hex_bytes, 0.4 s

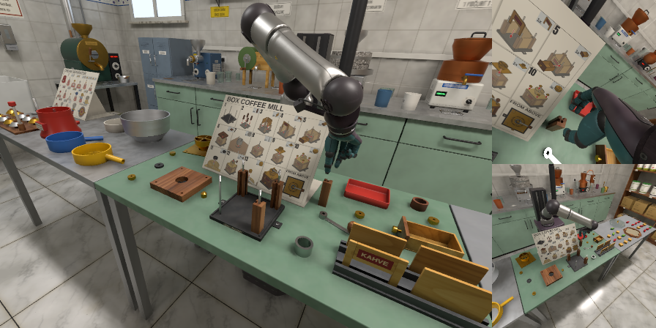R 255 281 572, 0 100 0, 60 0 80, 38, tips 15 20 124, 24 73 126, 6 73 125, -10 40 66, -22 39 60. Base. Camera 419, 2 45 89, 100 -4 0

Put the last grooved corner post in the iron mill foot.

7FC81A8CA7F97FF7079A8800800800800800800800800800800800800800800800800800800
